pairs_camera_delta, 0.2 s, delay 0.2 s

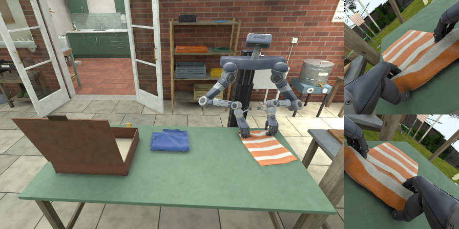R 581 156 1506, 13 87 48, 20 45 -87, 64, tips 15 7 125, 21 86 126, 4 86 125, -13 87 122, -28 89 109. L 771 146 1517, -8 88 46, 4 -46 89, 43, tips 16 -20 125, 21 -77 126, 4 -80 125, -12 -73 122, -28 -75 109. Base. Camera 1744, -2 -85 -52

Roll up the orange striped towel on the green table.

R: position x=+1 y=+2 z=-2 rotation rx=-0.6 ry=-0.1 rz=+0.1 grip=-26 thumb thumb_x=+2 thumb_y=+25 thumb_z=-3 index index_x=+0 index_y=-13 index_z=-1 middle middle_x=+0 middle_y=-7 middle_z=-1 ring ring_x=+0 ring_y=-6 ring_z=+0 little little_x=+0 little_y=-6 little_z=+0 | L: position x=+1 y=+2 z=-2 rotation rx=-0.2 ry=+0.1 rz=-0.2 grip=+4 thumb thumb_x=-1 thumb_y=+5 thumb_z=+0 index index_x=+0 index_y=-2 index_z=+0 middle middle_x=+0 middle_y=+1 middle_z=+0 ring ring_x=+0 ring_y=-6 ring_z=+0 little little_x=+0 little_y=-6 little_z=+0
